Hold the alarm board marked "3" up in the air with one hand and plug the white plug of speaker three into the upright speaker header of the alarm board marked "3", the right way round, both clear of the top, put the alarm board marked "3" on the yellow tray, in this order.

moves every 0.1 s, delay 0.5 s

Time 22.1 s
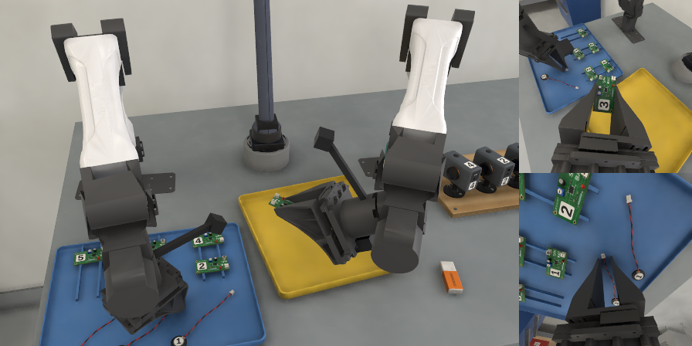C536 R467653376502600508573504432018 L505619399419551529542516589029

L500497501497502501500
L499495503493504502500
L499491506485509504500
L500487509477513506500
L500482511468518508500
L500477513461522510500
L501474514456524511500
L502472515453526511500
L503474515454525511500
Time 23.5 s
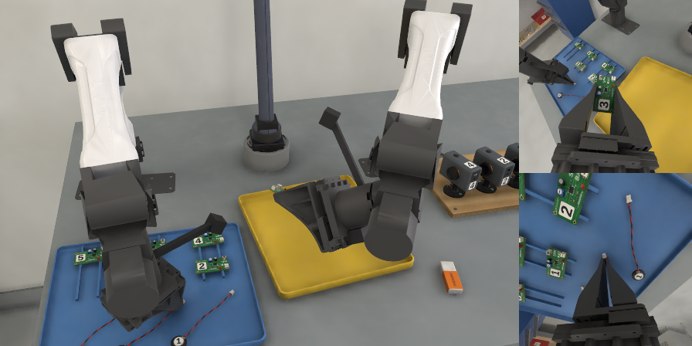C536 R467653375503600508573504432005 L505616402420552528554546570029

hold
hold
R499500501 L500490502
R499495502500499501500
R500485502500497501500
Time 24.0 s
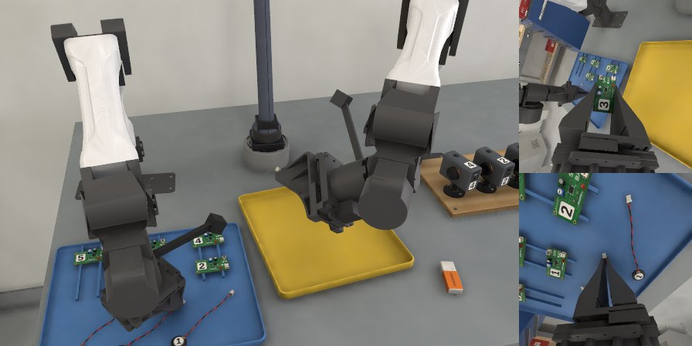C536 R467653375503600508573504432005 L506611406420555525561573532029

R500473503499494500500
R502459502495485498500
R505446501491475495500
R507435502487464493500
R509429505484456491500
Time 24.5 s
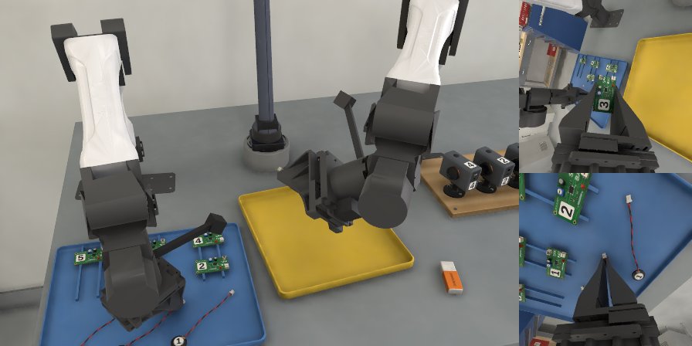C536 R467653376503600508573504432005 L506612406421555526561575527029

R509429508484450489500
R510431512484447489500
R513437516486445489500
R517444520487444489500
R524453525488443489500
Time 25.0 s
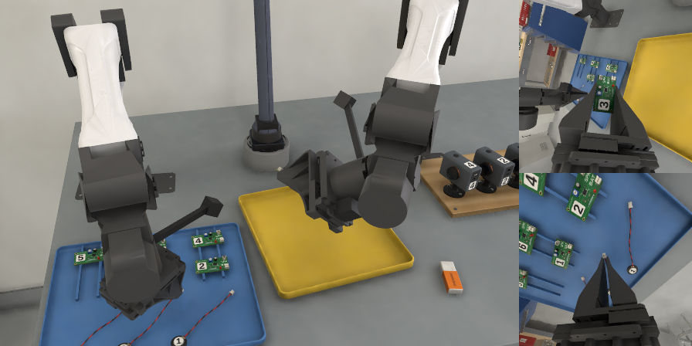C536 R467644376504600506582500443005 L506612406421555526561575526029

R529461528489442489500
R532467531489442489500
R534470532488442489500
R535471532487443488500
R535470532486444487500
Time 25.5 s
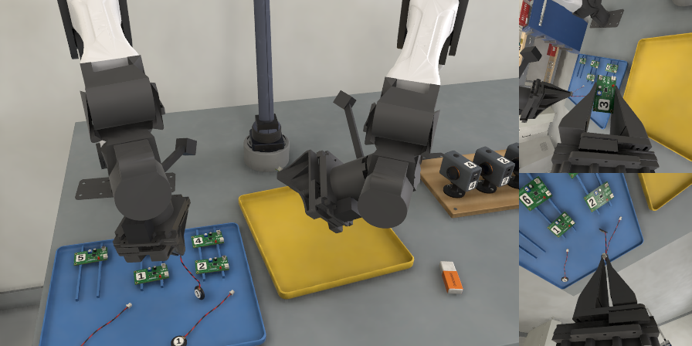C536 R471623377515598492599484494005 L506612406421555526561575526029

R535469531485444486500
R535469531485445485500
R534469531484445485500
R534470531484445484500
R533469532484445483500
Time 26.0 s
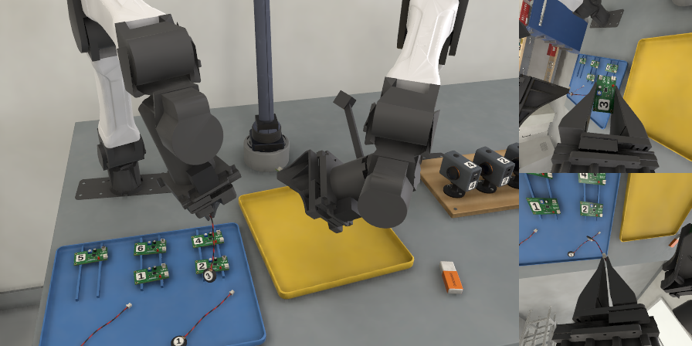C536 R481615386529596496581478554005 L506612406421555525561575526029

R533468533483446482500
R533466535483446481500
R532466538483447480500
R530469538483449480500
R527474535485454481500
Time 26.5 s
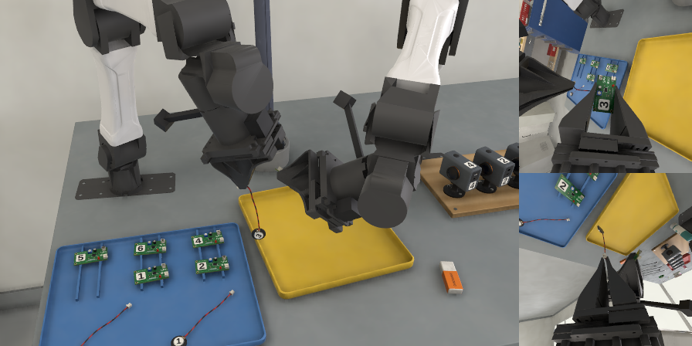C536 R493609397541591504533481593005 L506612406421555525561575526029

R521485526488463484500
R515496516491473488500
R509504508494482492500
R505509503
R504507501498492495500
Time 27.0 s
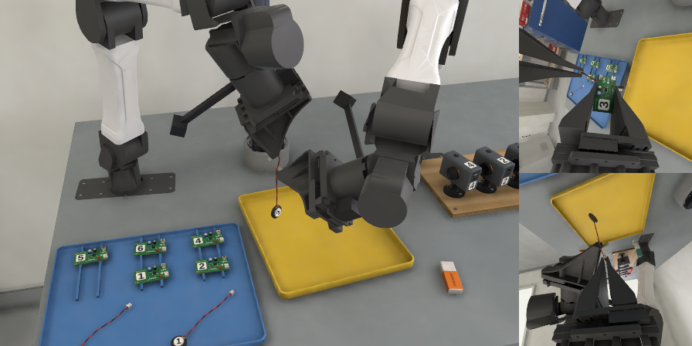C536 R503603406549586515480494598005 L506612406421555525561575526029

hold
hold
hold
hold
hold
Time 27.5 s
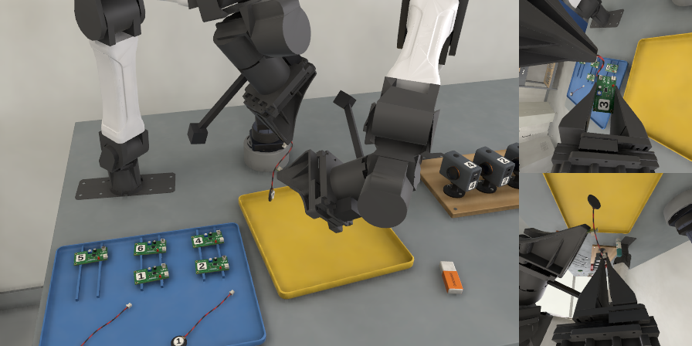C536 R509602413552582525447509584005 L506612406421555525561575526029

hold
L500490501
hold
hold
hold
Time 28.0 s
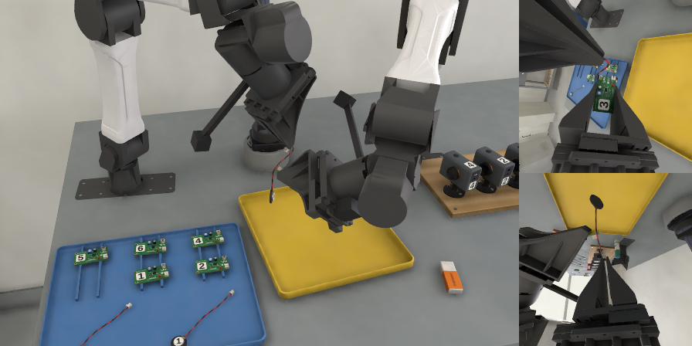C536 R509603413553581526444510582005 L506612406421555525561575526029

hold
hold
hold
hold
R501498508502500495500
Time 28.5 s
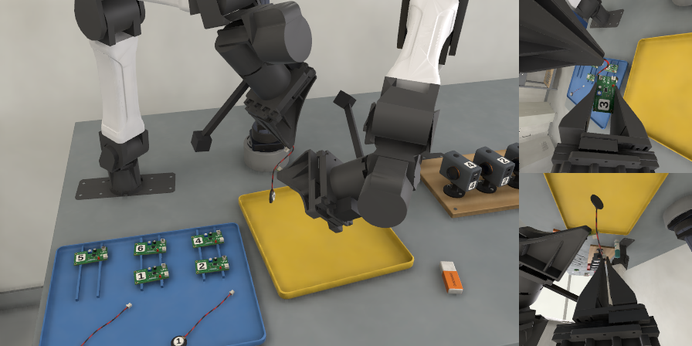C536 R509603413553581526444510582005 L506612406421555525561575526029

R500500514504502494500
R498500519505503492500
R498498520506504491500
R500495517505503490500
R503495514
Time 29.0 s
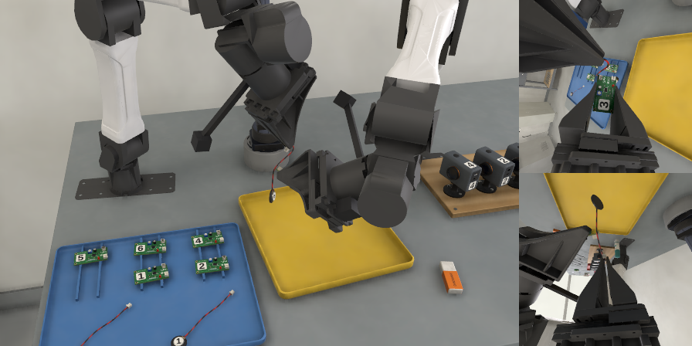C536 R509603413553581526444510582005 L506612406421555525561575526029

R504495510503502492500
R505496507502501494500
hold
R504495504
hold
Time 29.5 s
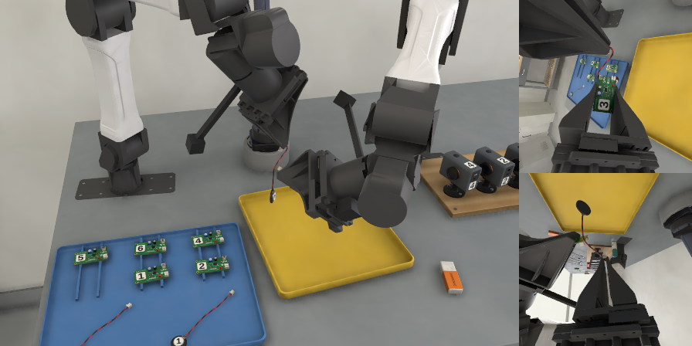C536 R507605417556578528446508584005 L506612406421555525561575526029

hold
hold
hold
hold
hold
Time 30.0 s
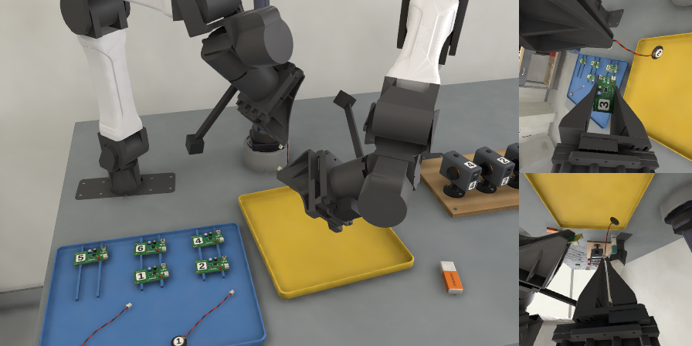C536 R508605419559575528448509585005 L506612406421555525561575526029

hold
hold
hold
hold
hold
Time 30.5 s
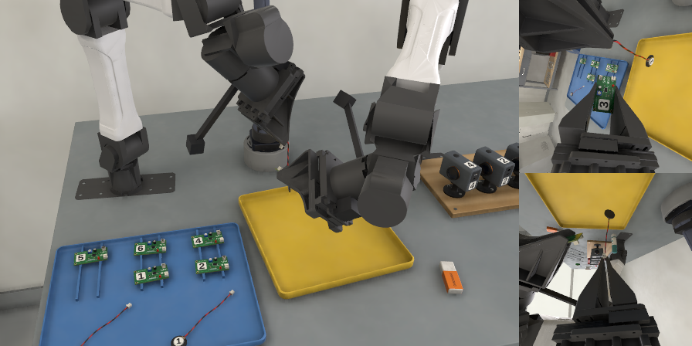C536 R508605419559575528448509585005 L506612406421555525561575526029

hold
hold
hold
hold
hold
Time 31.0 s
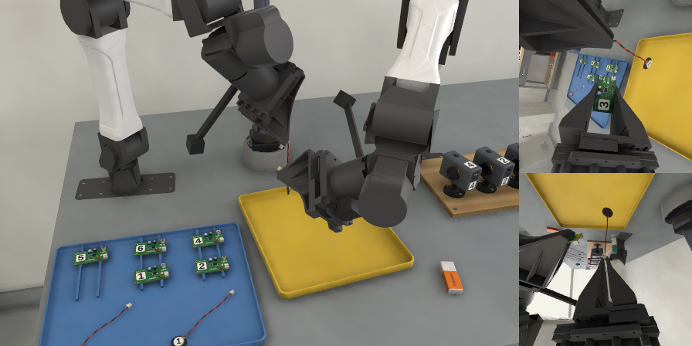C536 R508605419559575528448509585005 L506612406421555525561575526029

hold
hold
hold
hold
R503498497500500499500
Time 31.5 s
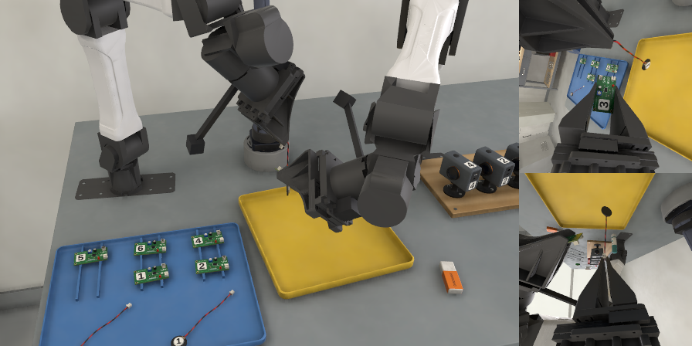C536 R508605419559575528448509585005 L506612406421555525561575526029

R503500491499500501500
R504501484499500502500
R505502479
R503504476499500502500
R500505477499500502500
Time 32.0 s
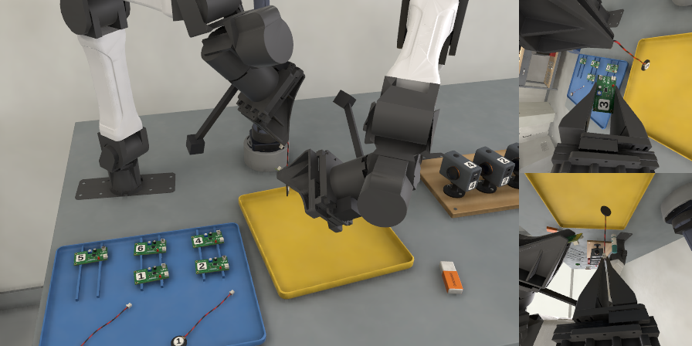C536 R508605419559575528448509585005 L506612406421555525561575526029

R499503482
R499501486
hold
R499500494500499501500
hold
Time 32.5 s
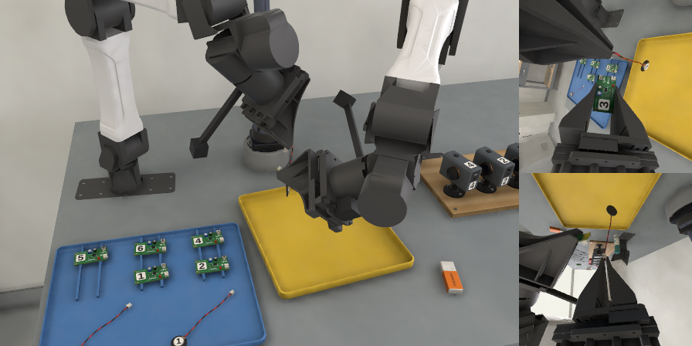C536 R509605415559576528448509585005 L506612406421555525561575526029

R500500497
hold
hold
hold
hold
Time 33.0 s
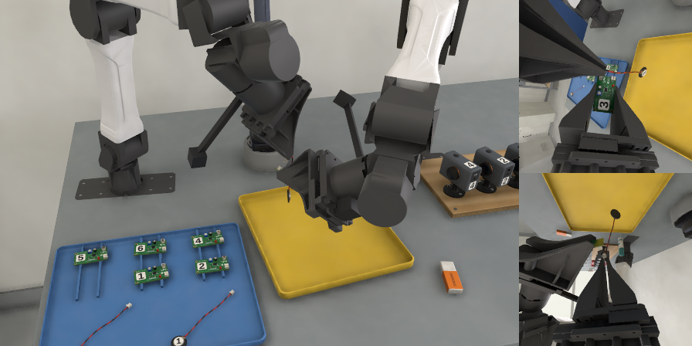C536 R509606410558577527448509585005 L506612406421555525561575526029

hold
hold
R499500495497500501500 L499493502496502502500
R498501493494500502500 L499495502497503504500
R498501492 L499495502497503505500
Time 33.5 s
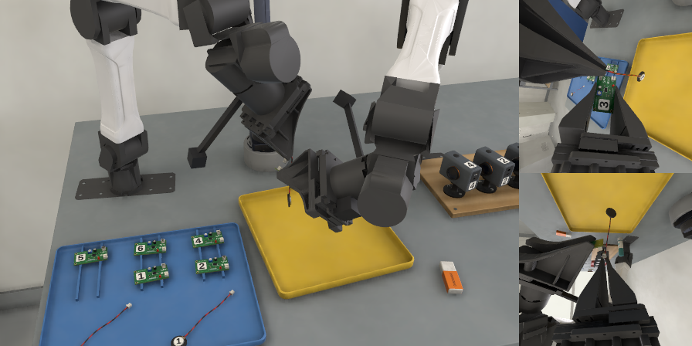C536 R509607410558577527448509585005 L506612406421555525561575526029

R498501493
R500500496496500501500 L499496502499501503500
R501499499499500500500 L499497501500500501500
R502498500
hold
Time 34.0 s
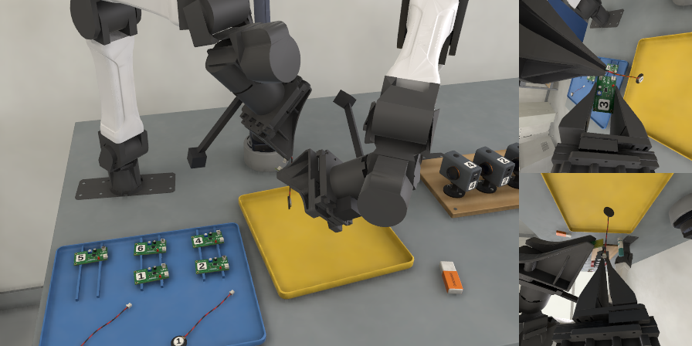C536 R509607410558577527448509585005 L506612406421555525561575526029

hold
hold
hold
hold
L498497501502498500500
